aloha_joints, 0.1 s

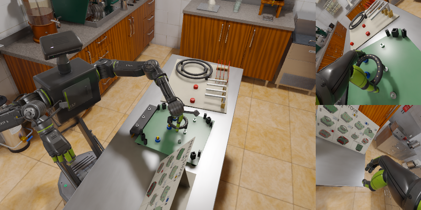R joints 132 67 -99 115 89 -85 48, 441 -289 1165, 0 0 -100, 100 0 0, 28, tips 16 25 124, 24 69 125, 7 69 125, -10 41 66, -22 39 60. L joints 105 25 -117 59 92 -111 146, 556 309 993, 0 0 -100, 48 -88 0, 96, tips 16 11 123, 21 -113 120, 4 -105 126, -13 -105 122, -28 -103 103. Torso joints 407. Base. Camera 1071 -508 1948, -48 59 -65, 76 65 3
[1.832, 0.437, -2.037, 1.038, 1.610, -1.940, 2.551, 1.00, 0.016, 0.011, 0.123, 0.021, -0.113, 0.120, 0.004, -0.105, 0.126, -0.013, -0.105, 0.122, -0.028, -0.103, 0.103, 2.295, 1.174, -1.731, 2.007, 1.559, -1.480, 0.835, 0.29, 0.016, 0.025, 0.124, 0.024, 0.069, 0.125, 0.007, 0.069, 0.125, -0.010, 0.041, 0.066, -0.022, 0.039, 0.060, 0.407, 0.000, 0.000, 0.000]

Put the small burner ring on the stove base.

[1.818, 0.432, -2.034, 1.027, 1.610, -1.939, 2.561, 0.94, 0.012, -0.003, 0.125, 0.020, -0.101, 0.123, 0.005, -0.095, 0.127, -0.012, -0.099, 0.123, -0.028, -0.103, 0.103, 2.296, 1.176, -1.731, 2.009, 1.559, -1.481, 0.835, 0.29, 0.016, 0.025, 0.124, 0.024, 0.069, 0.125, 0.006, 0.069, 0.125, -0.010, 0.041, 0.066, -0.021, 0.039, 0.060, 0.407, 0.000, 0.000, 0.000]
